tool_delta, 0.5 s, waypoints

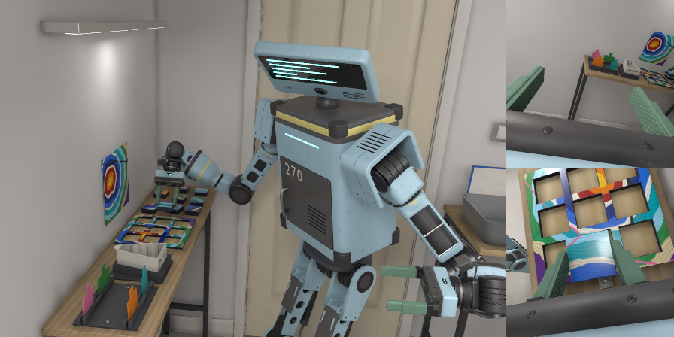R -296 693 1634, -6 79 -62, -99 0 10, 54. L 312 524 838, -98 7 16, 16 -5 99, 110. Base. Camera 782, 2 31 95, 100 -5 0

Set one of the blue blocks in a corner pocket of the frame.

R546476536542500447490 L500500500500500500500 B500500500
